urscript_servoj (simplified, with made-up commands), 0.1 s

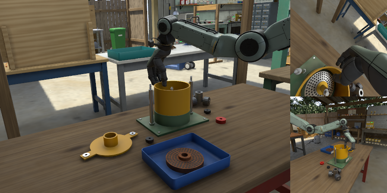R joints 0 57 52 -9 -89 15, 828 -5 163, -29 3 -96, 91 -29 -28, 33, tips 20 30 149, 27 82 150, 5 82 150, -16 82 145. Torso joints 625. Camera 217 865 459, 60 -74 -32, -79 -62 -4
servoj([-0.0084, 0.9887, 0.9018, -0.1547, -1.5608, 0.2624])
rq_move(181)
set_thumb([0.020, 0.030, 0.149])
set_index([0.027, 0.082, 0.150])
set_middle([0.005, 0.082, 0.150])
set_ring([-0.016, 0.082, 0.145])
set_torso([0.625])

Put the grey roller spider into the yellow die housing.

servoj([-0.0070, 1.0170, 0.9281, -0.1542, -1.6180, 0.2515])
rq_move(182)
set_index([0.027, 0.083, 0.150])
